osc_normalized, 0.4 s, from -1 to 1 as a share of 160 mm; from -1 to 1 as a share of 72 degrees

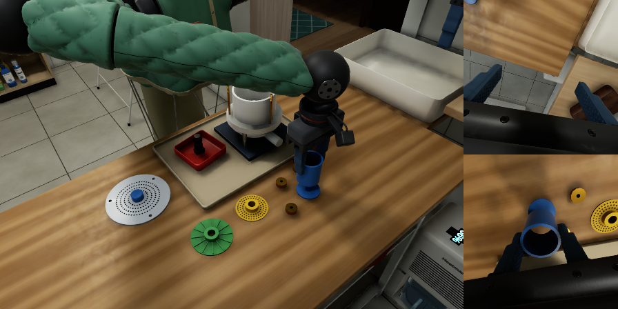R 780 -207 84, 0 1 -100, -10 -100 -1, 50. L 885 55 321, 0 0 -100, 0 100 0, 110. Camera 1071 -658 604, -56 46 -69, 67 75 -5

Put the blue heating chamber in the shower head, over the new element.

[-0.183, 0.040, 0.550, 0.000, 0.000, 0.000, 0.24, 0.000, 0.000, 0.000, 0.000, 0.000, 0.000, -1.00]
